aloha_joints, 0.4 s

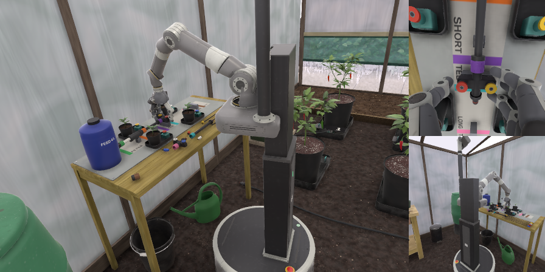R joints 3 54 -23 83 10 56 -37, 663 -196 61, 0 0 -100, 98 -22 0, 105, tips 0 -65 176, 30 36 178, 0 63 178, -30 36 178. Torso joints 858. Base. Camera -309 1227 794, 39 -79 -47, -92 -39 -11
[0.051, 0.944, -0.398, 1.455, 0.181, 0.972, -0.641, 0.69, 0.000, -0.065, 0.176, 0.030, 0.036, 0.178, 0.000, 0.063, 0.178, -0.030, 0.036, 0.178, 0.858, 0.000, 0.000, 0.000]

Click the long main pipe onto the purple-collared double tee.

[0.042, 0.892, -0.409, 1.481, 0.157, 1.001, -0.644, 0.49, 0.000, -0.048, 0.176, 0.030, 0.024, 0.178, 0.000, 0.049, 0.178, -0.030, 0.026, 0.178, 0.859, 0.000, 0.000, 0.000]
